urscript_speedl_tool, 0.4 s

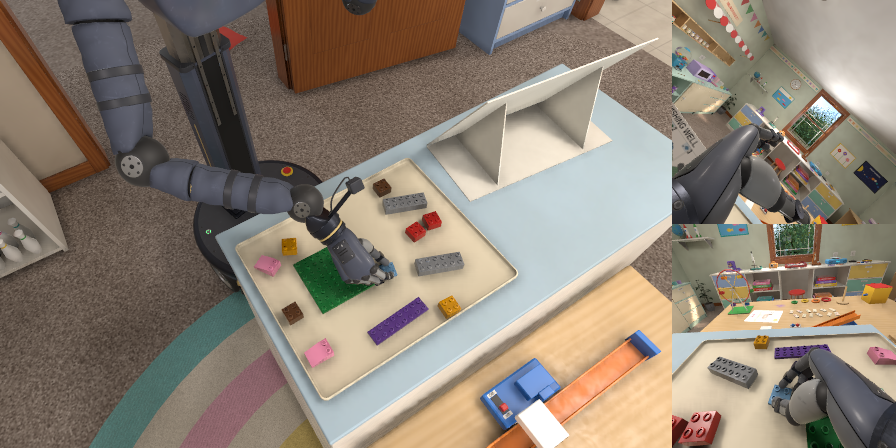R 78 840 441, 62 77 17, 26 0 -96, 5, tips 15 33 124, 15 62 126, 6 44 72, -10 40 63, -21 39 57. L 181 379 790, -23 1 -97, -96 18 23, 96, tips 15 12 123, 21 -106 124, 4 -106 125, -13 -107 122, -28 -104 102. Camera 1662, -2 84 55, 100 3 0

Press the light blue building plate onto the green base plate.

speedl(in_tool([0.006, -0.001, -0.024, 0.01, 0.00, -0.02]), a=5) # right
rq_move(255) # right
set_thumb([-0.003, -0.021, 0.009]) # right
set_index([-0.004, 0.022, 0.009]) # right
set_middle([0.000, 0.001, -0.010]) # right
set_ring([0.000, 0.000, -0.010]) # right
set_little([-0.002, 0.000, -0.004]) # right
speedl(in_tool([0.000, 0.000, 0.000, 0.00, 0.00, 0.00]), a=5) # left
rq_move(0) # left
set_thumb([0.000, 0.000, 0.000]) # left
set_index([0.000, 0.000, 0.000]) # left
set_middle([0.000, 0.000, 0.000]) # left
set_ring([0.000, 0.000, 0.000]) # left
set_little([0.000, 0.000, 0.000]) # left
